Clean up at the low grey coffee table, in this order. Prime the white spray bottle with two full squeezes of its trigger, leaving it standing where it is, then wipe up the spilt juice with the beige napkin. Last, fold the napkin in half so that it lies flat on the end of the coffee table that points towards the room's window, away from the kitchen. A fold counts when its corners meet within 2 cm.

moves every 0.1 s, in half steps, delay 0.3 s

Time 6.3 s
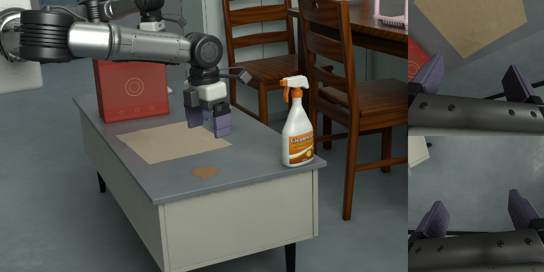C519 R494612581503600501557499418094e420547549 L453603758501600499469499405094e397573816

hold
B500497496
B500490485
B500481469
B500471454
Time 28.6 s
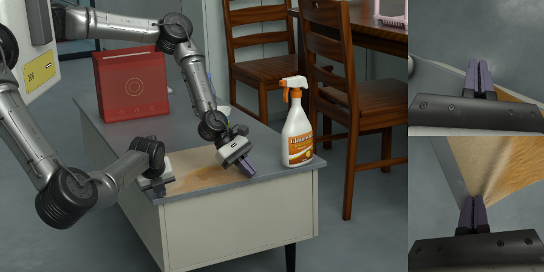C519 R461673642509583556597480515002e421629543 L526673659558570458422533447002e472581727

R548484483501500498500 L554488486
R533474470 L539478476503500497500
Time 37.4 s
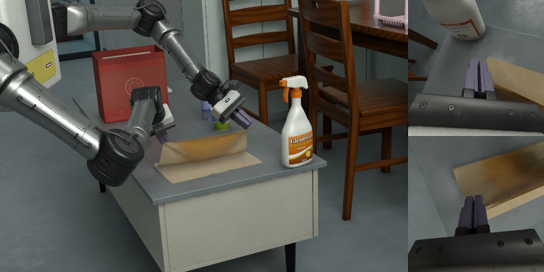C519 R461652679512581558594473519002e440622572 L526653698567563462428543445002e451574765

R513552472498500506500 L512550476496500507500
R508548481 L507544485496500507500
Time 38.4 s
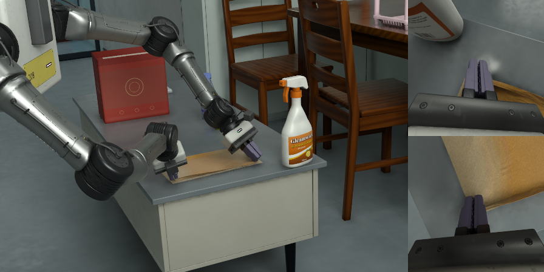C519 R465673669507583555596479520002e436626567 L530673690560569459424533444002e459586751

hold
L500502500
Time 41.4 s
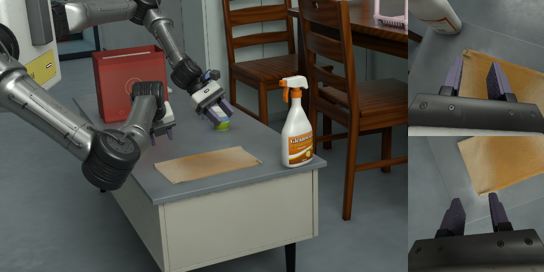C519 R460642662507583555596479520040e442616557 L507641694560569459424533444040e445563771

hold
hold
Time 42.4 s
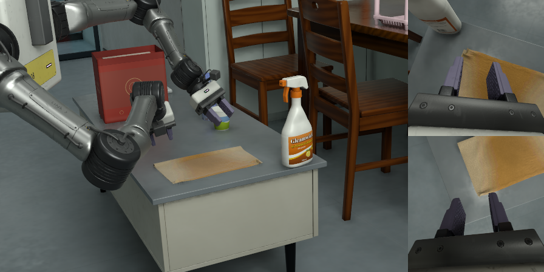C519 R460642662507583555596479520040e442616557 L507641694560569459424533444040e445563771

done
